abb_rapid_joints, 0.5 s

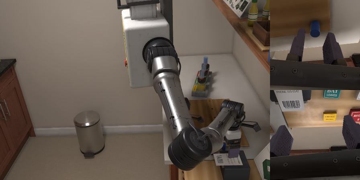R joints -4 72 -26 136 56 -84 51, 280 -350 1066, 0 0 -100, 0 -100 0, 94. L joints 9 9 -81 111 11 -103 56, 149 -57 922, 0 0 -100, -46 -89 0, 35. Torso joints 644. Base. Camera -105 -1217 1861, 3 87 -49, 99 -8 -8
T_ROB_R: MoveAbsJ [-3.9,71.7,-25.6,136.1,55.9,-84.3,51.3], vmax, fine, tool0;
T_ROB_R: g_MoveTo 94.0;
T_ROB_L: MoveAbsJ [9.4,9.3,-80.9,110.6,11.2,-102.9,55.7], vmax, fine, tool0;
T_ROB_L: g_MoveTo 35.4;
Set_torso [643.9];
Set_base [0.0,0.0,0.0];

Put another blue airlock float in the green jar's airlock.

T_ROB_L: MoveAbsJ [9.1,9.5,-81.0,108.4,10.9,-100.4,55.3], vmax, fine, tool0;
